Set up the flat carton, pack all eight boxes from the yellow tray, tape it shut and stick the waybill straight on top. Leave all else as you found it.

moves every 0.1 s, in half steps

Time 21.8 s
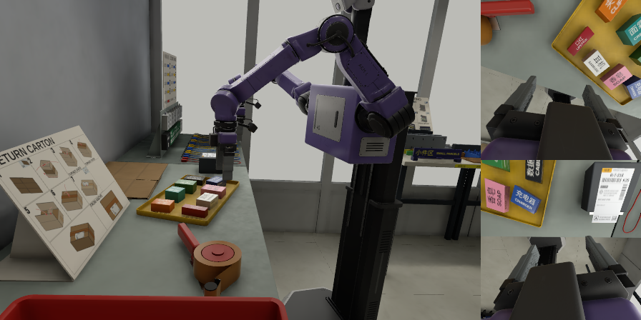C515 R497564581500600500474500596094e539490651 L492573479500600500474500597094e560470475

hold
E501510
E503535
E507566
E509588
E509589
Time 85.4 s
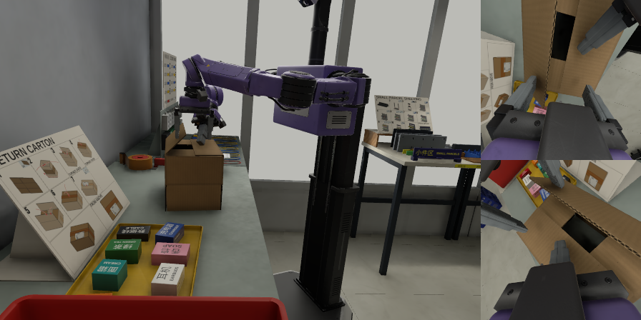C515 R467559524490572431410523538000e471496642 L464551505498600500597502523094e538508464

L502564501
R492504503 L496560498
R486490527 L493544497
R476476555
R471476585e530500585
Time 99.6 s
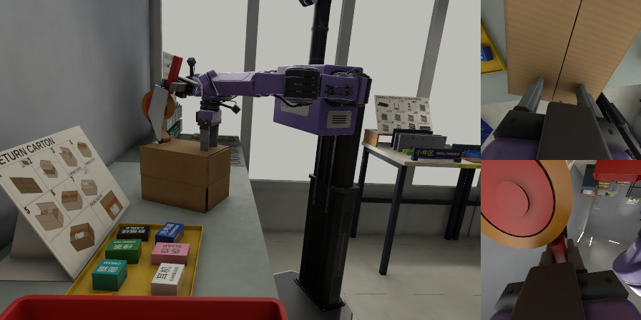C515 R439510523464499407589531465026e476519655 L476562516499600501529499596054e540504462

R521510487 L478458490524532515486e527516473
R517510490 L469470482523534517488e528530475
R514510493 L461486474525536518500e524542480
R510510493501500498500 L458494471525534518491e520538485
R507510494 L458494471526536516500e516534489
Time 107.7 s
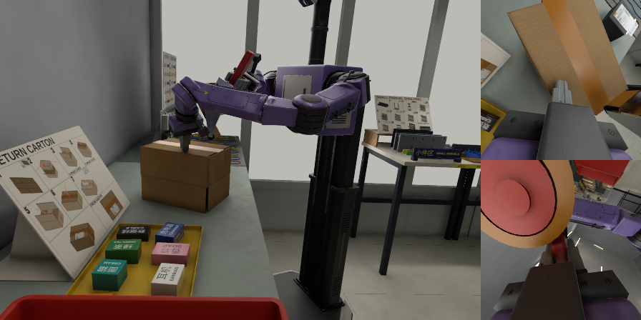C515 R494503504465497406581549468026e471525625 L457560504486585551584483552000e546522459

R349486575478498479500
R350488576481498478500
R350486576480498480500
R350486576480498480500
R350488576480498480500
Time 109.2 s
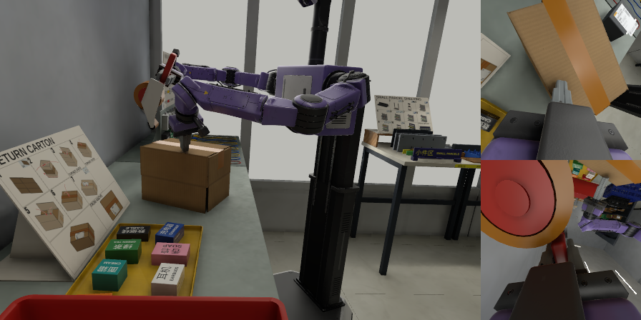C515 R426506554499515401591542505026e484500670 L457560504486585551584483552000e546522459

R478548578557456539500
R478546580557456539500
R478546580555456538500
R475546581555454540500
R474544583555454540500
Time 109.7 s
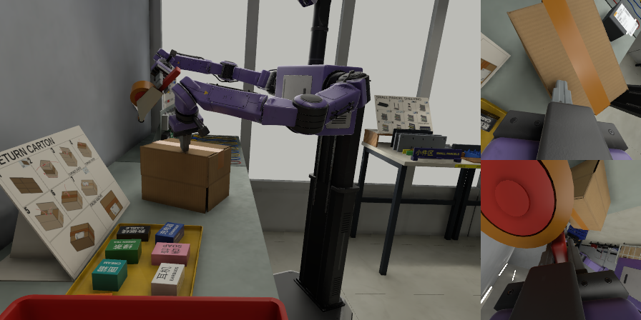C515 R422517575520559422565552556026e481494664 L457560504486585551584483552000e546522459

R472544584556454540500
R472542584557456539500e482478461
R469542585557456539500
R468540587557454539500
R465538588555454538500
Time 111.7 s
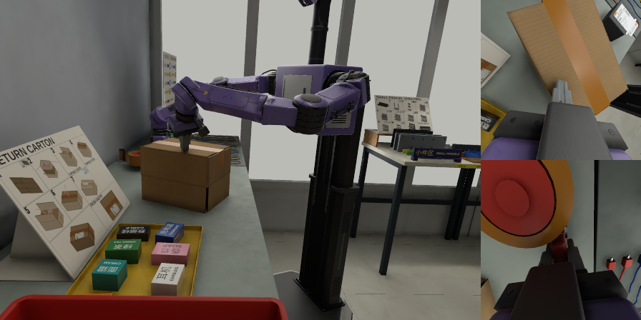C515 R409606613501600501494499600026e474514651 L457560504486585551584483552000e546522459

R499538493
R499518493497498501529
hold
hold
hold
hold
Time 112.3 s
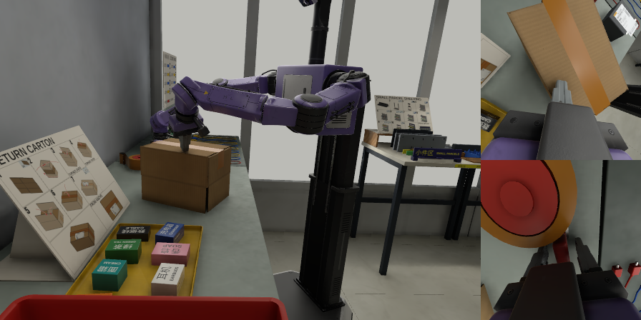C515 R409609613501600500494500600055e474516649 L457560504486585551584483552000e546522459

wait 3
R499502497
hold
hold
R498502499
hold
hold
R499448497 L500502500
R500396491500494500494e512452538 L503488499
R506370468497478503500 L509482500496502498500
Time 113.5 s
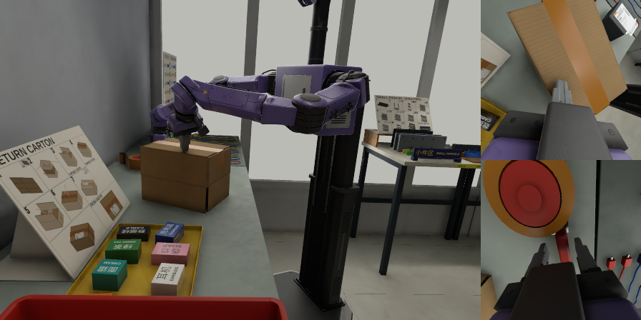C515 R409602612500600500493500600053e474512652 L457560504487585550584482552000e546521459

R518388445491458505489 L518478499495502502500
R529414421489440506500 L524484500492504503500
R532430409486428507494 L528490497490506502500
R533438401486424507500e497490497 L529496500490506502500
R531440400485422509493 L529498498490506502500
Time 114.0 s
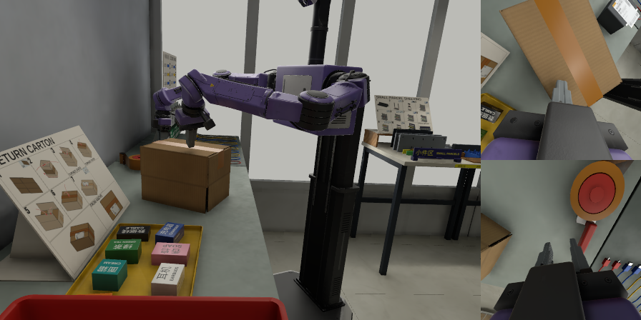C515 R415581594497599490447507584029e475505656 L462556503487588545586487550000e549519456

R533440401485422509500 L529496498492506503500
R536440400485422509493 L529494498490508502500
R538440401485424509500 L529494498490508502500e518500488
R538440401485424509493e489498471 L529496498490506502500
R535440402485424509500 L529498500492506503500
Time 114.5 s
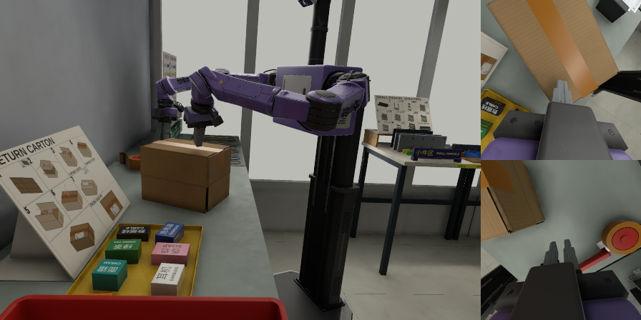C515 R423567572500598478408509539015e473503651 L469555503487591540588493546000e553518453

R537440403486422507494 L529496500492506503500
R537440403486422507500 L529496500489506504500
R538440401485424509492e487498446 L529494498490506502500
R539442403485424509500e487498440 L529496498490506502500
R536450409485428509500e487504435 L527500499492506503500
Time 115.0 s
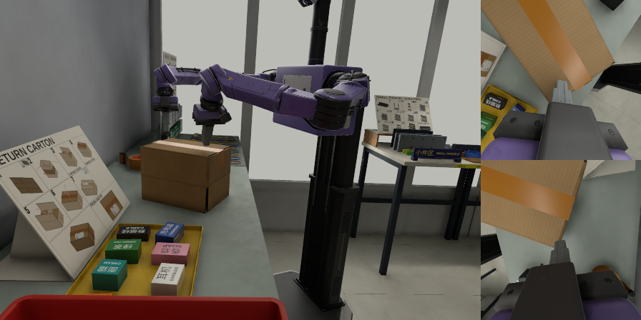C515 R431554551510595470402504480000e470503640 L475554503486593534591498542000e557517450

R526478431489444506500 L522510501493506501500
R518514455492464503500 L513522499496504500500
R509550480 L506536501e507518499
R503564493 L502542501e506526501
R500550500 L499530502
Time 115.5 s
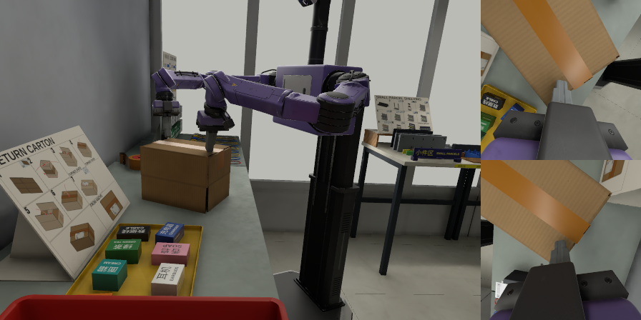C515 R434560543515594469409501460000e469507632 L477560503486594532591500541000e560519449

R499524502 L500514500
hold
R499508502500500500500
hold
hold
R517508512 L496510489
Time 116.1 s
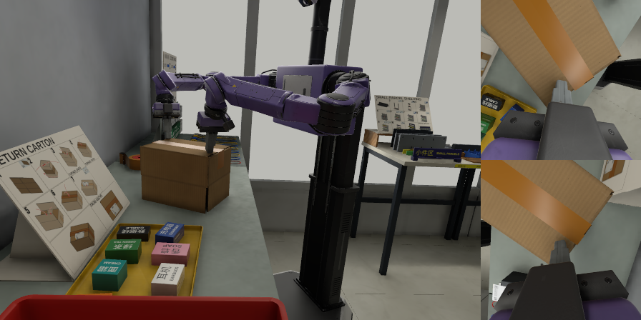C515 R434561543514594468409500460000e469508632 L477560503486594532591500541000e560520449

R534508522 L493510482
R549508528 L489512475
R552508530 L485512476
R551508527 L482512477
R555508524 L479512478
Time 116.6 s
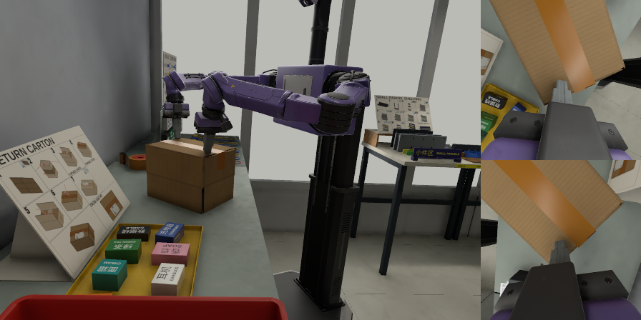C515 R442561547513594468408499460000e471507642 L476560500486594532591500540000e560520449

R556508523e511500540 L480512480
R557508519e511500535 L479512482
R558508517e511504534 L478512486
R559508515e509500528 L477512488
R560506513e510502526 L475512491
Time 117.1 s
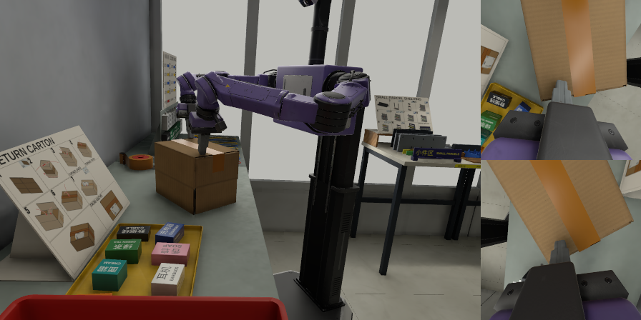C515 R456561552513594468408499460000e473506650 L472560496486594532591500540000e557519450

R561506510 L476512494
R562506508 L475512498
R559506504 L476512500
R540506503 L482512501
R519502502497500497540 L492508499504500502540
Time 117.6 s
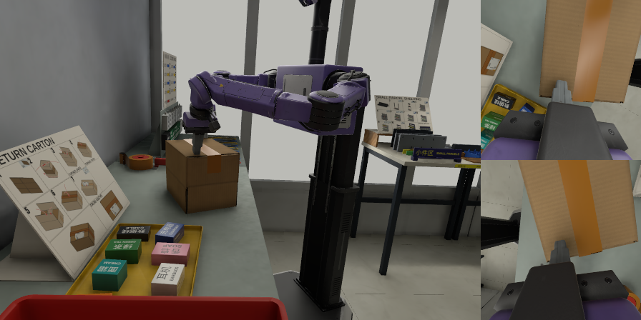C515 R468561554513594468408499460000e474505654 L467560496486594531591500541000e554519452

R487484514481500489540 L511488485520500509540e541518481
R465466530462500481540 L532470466540500518540e580524463
R438468547444500473533 L559470452557500525535e626536453
R424484554436500472540 L581484446564500528540e646534458
R415504559434500471522 L592502445566500529522e652524467
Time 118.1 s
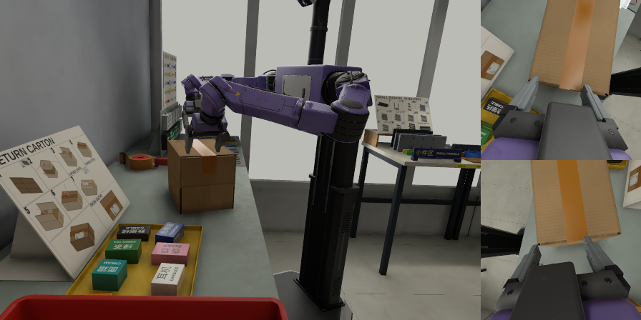C515 R460556560526579444409501459090e482510667 L475557489475579556592500540086e571524446

R411512557438502472500 L589508443564500528500e637504478
R435512539456502481500 L558506458546500520500
R464506521476502489500 L528502477
hold
R499500502
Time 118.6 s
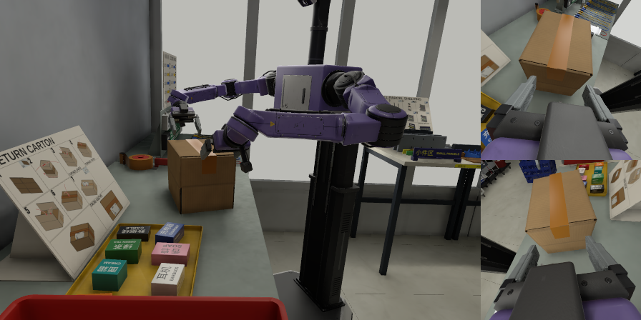C515 R448558568534555424409501460094e486515671 L487558481466555576591500540094e590525443

hold
R502508496498500499500 L499508502504500502500
R507544484485502494500 L488544508515502506500
R515586472473504488500 L477586516528504510500
R520614461463506484500 L470614524537506514500e456586535
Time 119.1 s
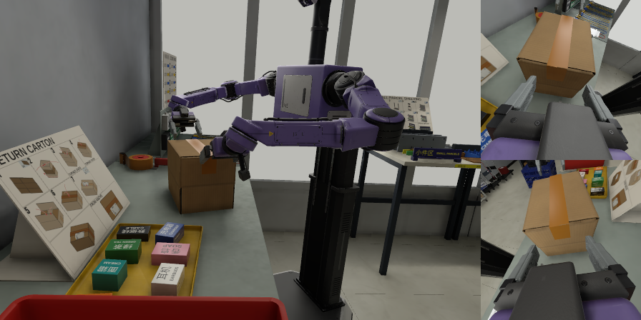C515 R450564566535549420408501460094e485519670 L486564483466549580592500539094e588528444

R519612456463508486500 L465614528537506514500
R520580454472506490500 L471580535527502512500
R520542454 L478542540
R516510463e498522484 L486510536
R512500477 L493500525
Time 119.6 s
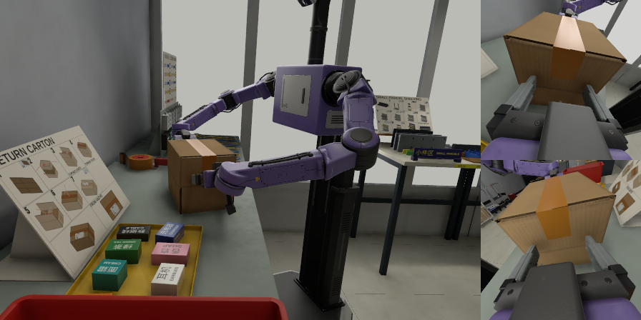C515 R453579556535531412407500463094e484530664 L480579490465530589593500537094e580541451

R506500485 L495500515
R505498489501500498500 L495496511501500498500
R505478489506500487500 L497476512506500487500
R510454491510500472500 L501454513511500474500
R512444492514500458500 L504444515518500460500
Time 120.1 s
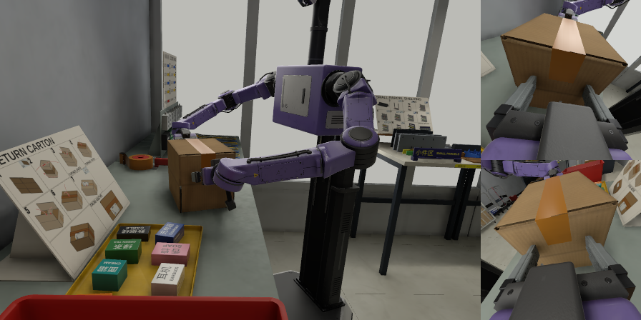C515 R454577555537531412407507463094e484529664 L479576491466531589593493537094e579540450

R514448493516502448500 L506448516522500451500
R512460492514502443500 L504460515527498449500e480492500
R511470490513504442500 L502472514532496448500
R511482490511506441500 L502484516533494449500
R511490490511506441500 L502490514533492449500
